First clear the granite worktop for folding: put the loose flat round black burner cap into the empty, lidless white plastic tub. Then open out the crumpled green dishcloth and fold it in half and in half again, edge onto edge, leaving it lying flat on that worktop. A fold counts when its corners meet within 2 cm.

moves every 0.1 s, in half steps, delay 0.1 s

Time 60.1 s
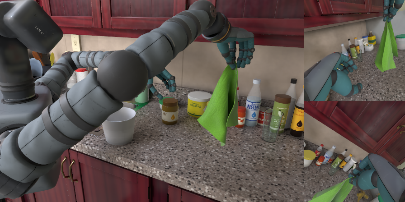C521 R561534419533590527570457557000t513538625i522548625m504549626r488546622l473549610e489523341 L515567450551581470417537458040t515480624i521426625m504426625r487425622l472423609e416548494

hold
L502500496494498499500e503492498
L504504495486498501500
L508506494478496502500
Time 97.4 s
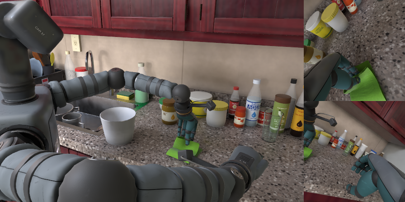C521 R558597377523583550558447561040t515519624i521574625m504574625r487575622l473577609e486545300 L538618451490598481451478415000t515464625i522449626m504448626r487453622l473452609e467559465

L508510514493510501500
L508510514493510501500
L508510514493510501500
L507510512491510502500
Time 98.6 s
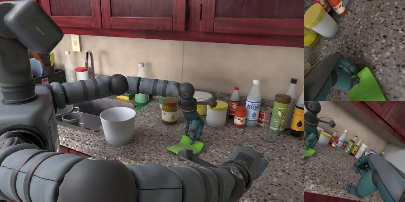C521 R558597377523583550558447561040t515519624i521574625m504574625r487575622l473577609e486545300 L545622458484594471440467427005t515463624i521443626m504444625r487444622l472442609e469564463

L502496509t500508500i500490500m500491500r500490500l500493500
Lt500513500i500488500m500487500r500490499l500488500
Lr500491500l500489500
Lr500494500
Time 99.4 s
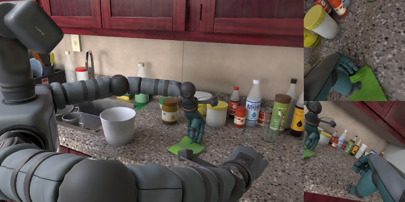C521 R558597377523583550558447561040t515519624i521574625m504574625r487575622l473577609e486545300 L546622459484594471440468427030t515476625i521431626m504430625r487430622l472429609e470565462

L496482501
L494464499
L488448497502502499500
L479438496505504496500t500501500i500499500m500499500r500499500l500498500e489464516
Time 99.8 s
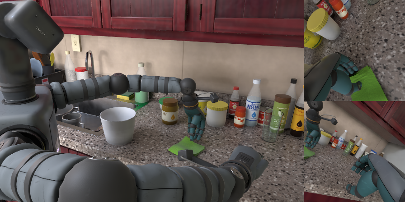C521 R558597377523583550558447561040t515519624i521574625m504574625r487575622l473577609e486545300 L545615458484595472439468427030t515476625i521431626m504430625r487430622l472429609e469561463

L465446491509508493500e474464535
L452462484511510489500r500499500e466470547
L442470481513512487500t500502500i500498500m500498500r500498500l500498500
L433470476518514484500
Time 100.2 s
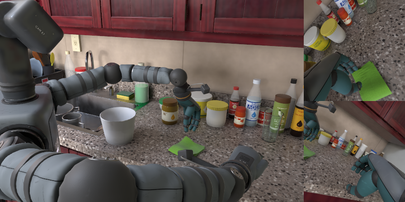C521 R558597377523583550558447561040t515519624i521574625m504574625r487575622l473577609e486544300 L536606456490598481432480429033t515477624i521429626m504429625r487429622l472426609e460553473

L425470472519518482500t500502500i500498500m500498500r500498500l501498500
L423470469519518482500
L424470470521518484500t500502500i500498500m500498500r500498500l500498500
L429472474519518485500e466482519
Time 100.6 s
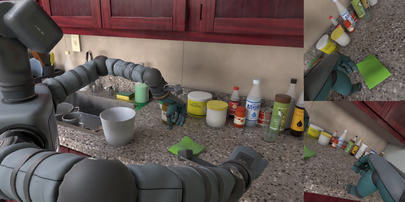C521 R558597377523583550558447561040t515519624i521574625m504574625r487575622l473577609e486545300 L521599450503600498422501437037t515479624i521427626m504427625r487427622l473424609e449549482

L439478477517514487500t500502500e474484512
L452484481513510490500r500499500e485486504
L467488487508508494500
hold
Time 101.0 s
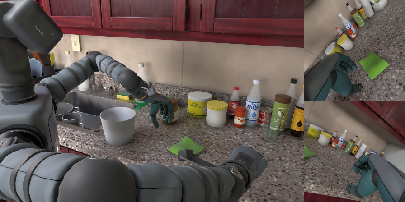C521 R558597377523583550558447561040t515519624i521574625m504574625r487575622l473577609e487545300 L511595446512599507418514445040t514480624i521426626m504426625r487425622l472423609e444546484

hold
L497500500
hold
hold
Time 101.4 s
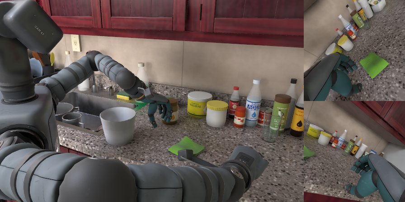C521 R558597377523583550558447561040t515519624i521574625m504574625r487575622l473577609e487545300 L511595446512599507418514445040t514481624i521426626m504426625r487425622l472423609e444546484

hold
hold
hold
hold
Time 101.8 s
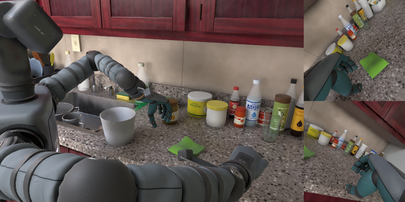C521 R558597377523583550558447561040t515519624i521574625m504574625r487575622l473577609e487545300 L510595446512599507418514445040t514481624i521426626m504426625r487425622l472423609e444546484

hold
hold
hold
hold
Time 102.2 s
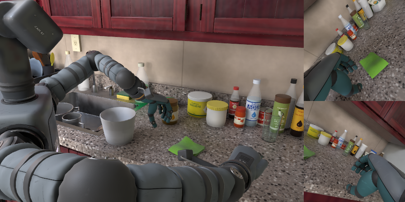C521 R558597377523583550558447561040t515519624i521574625m504574625r487575622l473577609e487545300 L510595446512599507418514445040t514481624i521426626m504426625r487425622l472423609e444546484

done
